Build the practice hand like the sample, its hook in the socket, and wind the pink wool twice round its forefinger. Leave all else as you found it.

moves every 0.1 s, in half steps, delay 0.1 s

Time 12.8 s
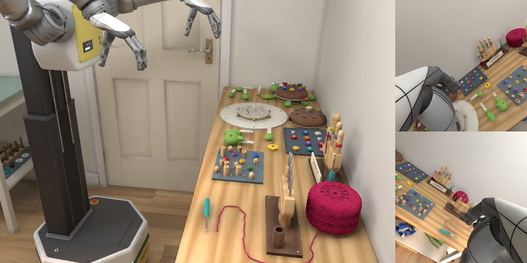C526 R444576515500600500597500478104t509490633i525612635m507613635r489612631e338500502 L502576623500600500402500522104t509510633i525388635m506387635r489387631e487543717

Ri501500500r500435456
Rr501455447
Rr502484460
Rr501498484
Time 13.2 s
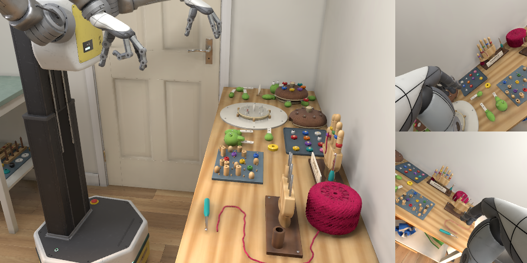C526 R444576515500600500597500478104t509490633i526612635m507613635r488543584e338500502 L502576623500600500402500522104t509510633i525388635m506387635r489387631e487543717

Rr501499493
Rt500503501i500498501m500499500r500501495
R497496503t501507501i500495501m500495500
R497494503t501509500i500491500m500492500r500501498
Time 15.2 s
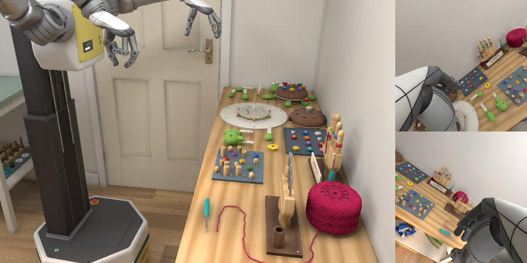C526 R443575515500600500597500478018t516534633i525569635m506568634r489544571e338500502 L503576623500600500402500522104t509510633i525388635m506387635r489387631e488543716

Rt500509498i500495499m500496499r500500498 B535477500
Rt500499500i500501500m500501500r500501500 B543472500
Rt500497501 B548469500
Ri500503501 B549468500
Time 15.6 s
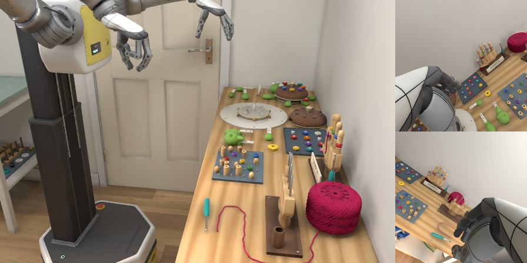C526 R457576502500600500597500478016t516535633i525568635m507567634r489544570e349500490 L516577610500600500402500522104t509510633i525388635m506387635r489387631e498543705

Rr500500501 B547470500
B540474500
B530480500
B519487500
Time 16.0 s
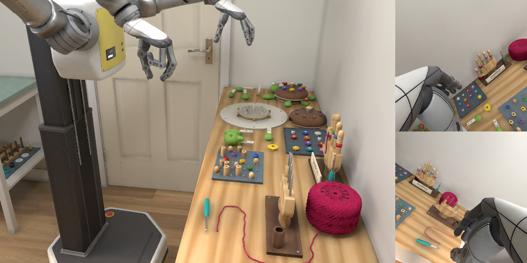C526 R473576485499600501597501478021t515532635i525569635m507569635r489544571e364500475 L532577593500600501402500522104t509510633i525388635m506387635r489387631e515543689

hold
hold
hold
hold
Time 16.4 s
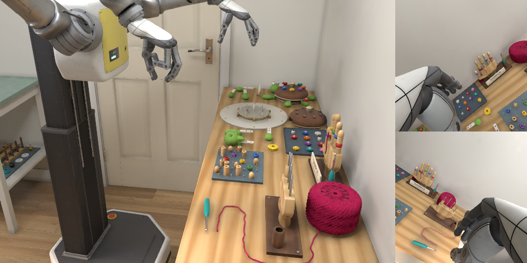C526 R474575484500600500597500478021t515532635i525569635m507569635r489544571e368499471 L533576591500600500402500522104t509510633i525388635m506387635r489387631e518543685

hold
hold
hold
hold
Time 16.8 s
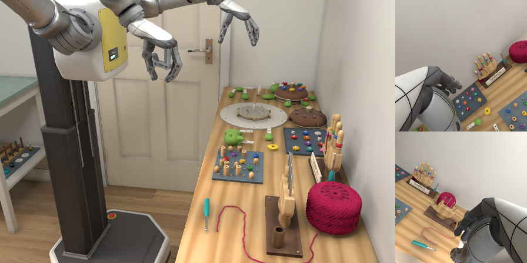C526 R475576483499600500597501478021t515532635i525569635m507569635r489544571e369500470 L534577591500600500402500522104t509510633i525388635m506387635r489387631e518543684

hold
hold
hold
R501500504502500499500
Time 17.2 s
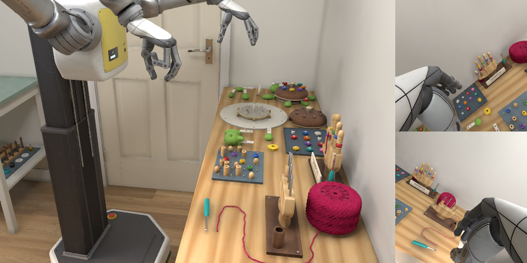C526 R474575483500600500597500478021t515532635i525569635m507569635r489544571e368500470 L533576591500600500402500522104t509510633i525388635m506387635r489387631e518543685

R505502513510504498500
R511504528522508496500
R519504546536514492500
R527502562549520489500
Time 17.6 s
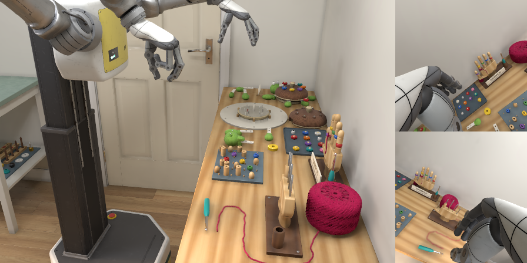C526 R477576487502599511596501474021t515532635i525569635m507569635r489544571e369501468 L534576591500600500402500522104t509510633i525388635m506387635r489387631e518543684

R536500574563526490500
R543494582578532490500
R549484584592538493500
R553470580605546499500
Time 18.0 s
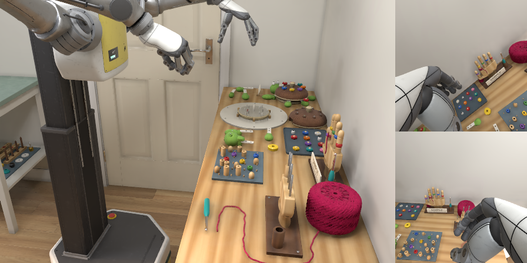C526 R485575505515582555590513457021t515532635i525569635m507569635r489544571e374509461 L534576591500600500402500522104t509510633i525388635m506387635r489387631e518543684

R560458571616552505500
R567452555627556512500
R573450531637560521500
R574458503646564530500
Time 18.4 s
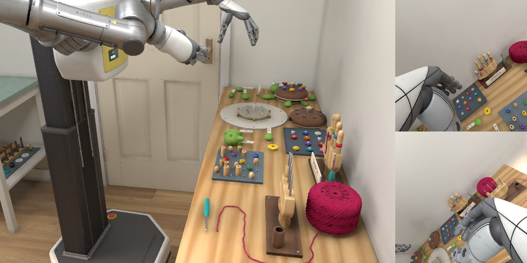C526 R500564519541518590569558457021t515532635i525569635m507569635r489544571e382524451 L533576591500600500402500522104t509510633i525388635m506387635r489387631e518543685

R575478477649564539500
R571508457653562549500e551626471
R567542445658562555500e550630480
R556580447658562562500
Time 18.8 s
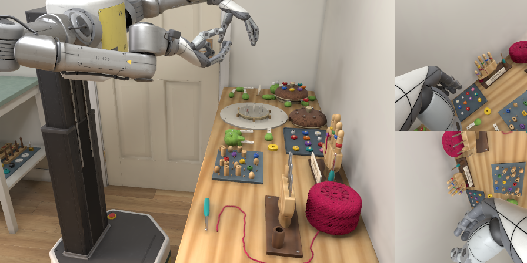C526 R518559512580459543535591521021t515532635i525569635m507569635r489544571e392546444 L533576591500600500402500522104t509510633i525388635m506387635r489387631e518543685

R544616459654560568500
R528636474649560570500
R514642488642562570500e542616518
R504628494633566568500e542602524
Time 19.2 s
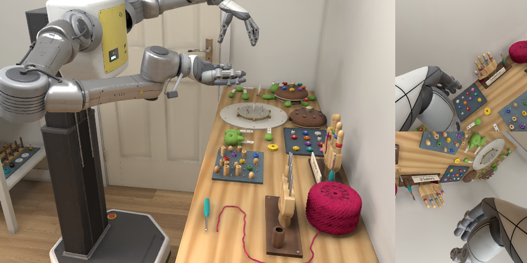C526 R527586500596500471526539588021t515532635i525569635m507569635r489544571e401573444 L534576591500600500402500522104t509510633i525388635m506387635r489387631e518543685

R497602493619572567500e543590526
R489578494604570562500e544578530
R481558501589566557500e542564529
R471546509575560554500e538554526
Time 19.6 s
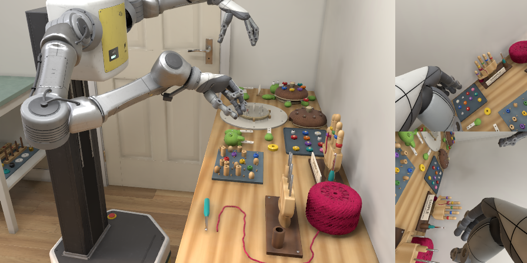C526 R525609498559571461565486575021t515532635i525569635m507569635r489544572e409592449 L534576591500600500402500522104t509510633i525388635m506387635r489387631e518543685

R465532516563550550500e538546526
R464524519552542544500e531540524
R467516520541536538500e530532522
R471508518530528533500e526524517
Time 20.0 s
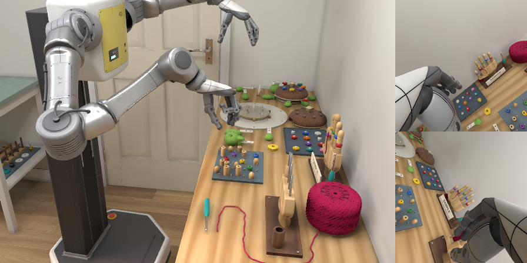C526 R517618502519597485591488540021t515532635i525569635m507569635r489544572e415603454 L534576591500600500402500522104t509510633i525388635m506387635r489387631e518543684

R474504517523520525500e524518516
R482502514516514519500e517512510
R488500509509510512500e514506507
R493498505e508502503
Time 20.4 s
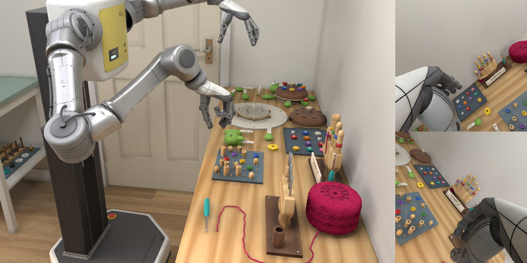C526 R512619505501600500597499526021t515532635i525569635m507569635r489544572e418607457 L534576591500600500402500522104t509510633i525388635m506387635r489387631e518543685

Re505502502
hold
hold
hold
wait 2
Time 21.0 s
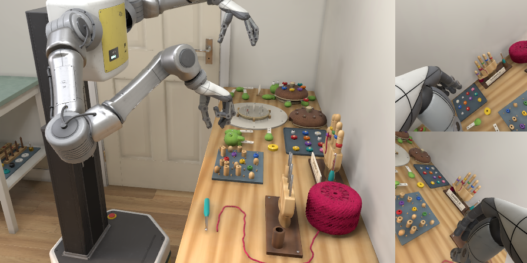C526 R511619505500600500597500525021t515532635i525569635m507569635r489544572e419607458 L534576591500600500402500522104t509510633i525388635m506387635r489387631e518543685

R498498501
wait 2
R510512509500496500500
R524528516500490500500
R541548527500484500500
R555564534500480500500
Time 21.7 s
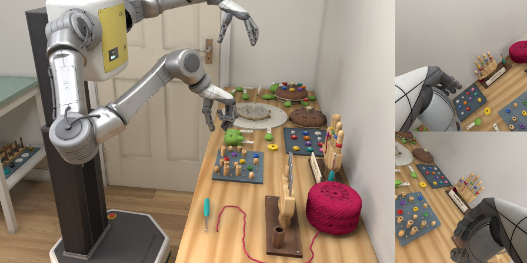C526 R515624507500600500596500529021t515532635i525569635m507569635r489544572e421609459 L533576591500600500402500522104t509510633i525388635m506387635r489387631e518543685

R561572538500478500500
R563576539500476500500
R564576541499476498500
R561574540499476498500
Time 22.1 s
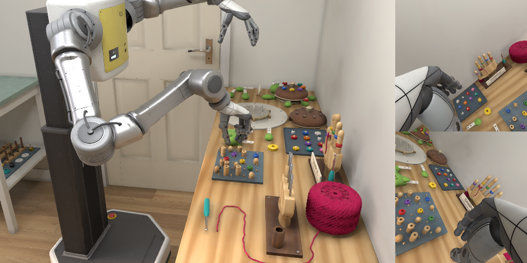C526 R528639515498600500589501545021t515532635i525569635m507569635r489544572e430614466 L534576591500600500402500522104t509510633i525388635m506387635r489387631e518543684

R559570539501476497500
R553564535501480497500
R538546526501486497500
R522526517499492498500
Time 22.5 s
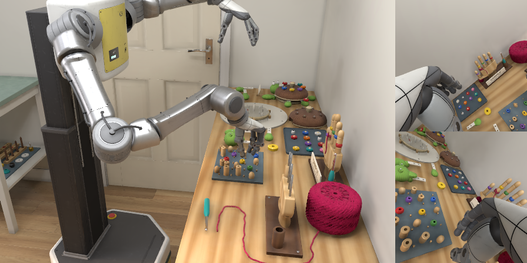C526 R540654522499600500581501558021t515532635i525569635m507569635r489544572e440618474 L534576591500600500402500522104t509510633i525388635m506387635r489387631e518543684

R509510507499496498500
hold
hold
hold
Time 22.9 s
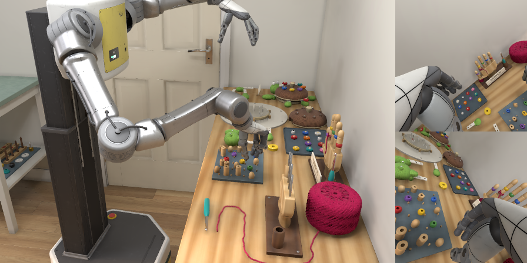C526 R542656523499600500580501561021t515532635i525569635m507569635r489544572e443618476 L533576591500600500402500522104t509510633i525388635m506387635r489387631e518543685

R497500520500496500500
R497504546500492500500
R496510577500488500500
R495512597500484500500
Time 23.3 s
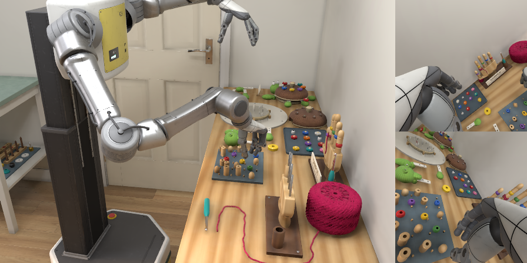C526 R542657529499600500577501564021t515532635i525569635m507569635r489544572e444619478 L534576591500600500402500522104t509510633i525388635m506387635r489387631e518543685

R494514610500482500500
R494514614500482500500
R493516613500482500500
R493516613502480499500
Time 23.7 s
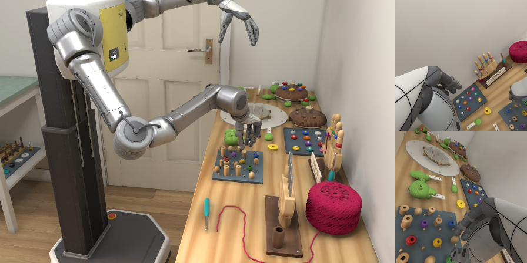C526 R541661552499600500568501573021t515532635i525569635m507569635r489544572e451623487 L534576591500600500402500522104t509510633i525388635m506387635r489387631e518543684

R495516612501480497500
R495520605501482497500
R495530579500488500500
R495536547500492500500
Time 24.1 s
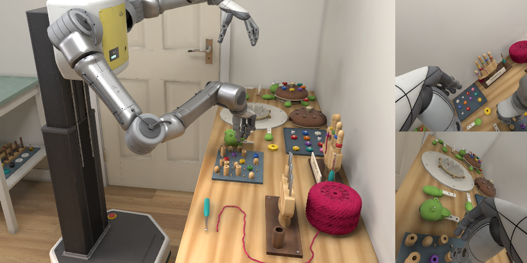C526 R540665575500600500558500582021t515532635i525569635m507569635r489544572e458626500 L534576591500600500402500522104t509510633i525388635m506387635r489387631e518543684

R497526520
hold
hold
hold
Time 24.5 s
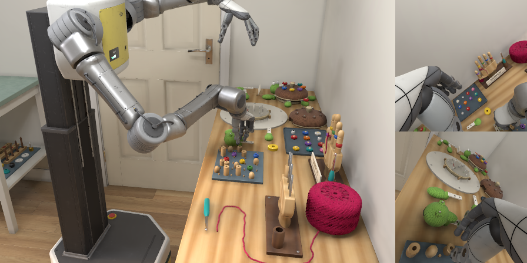C526 R540670579500600500556501583021t515532635i525569635m507569635r489544572e459627505 L534576591500600500402500522104t509510633i525388635m506387635r489387631e518543685

hold
R497498499
R497498497
hold
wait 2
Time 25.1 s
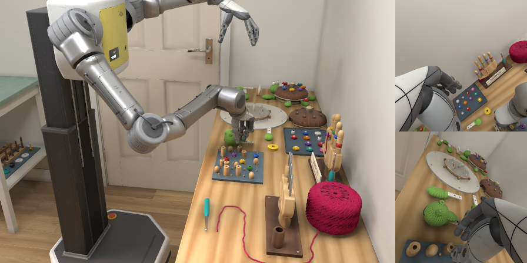C526 R540670579500600500556500583021t515532635i525569635m507569635r489544572e459627504 L534576591500600500402500522104t509510633i525388635m506387635r489387631e518543685

R497514499
R497530499
R497538499
R497534499
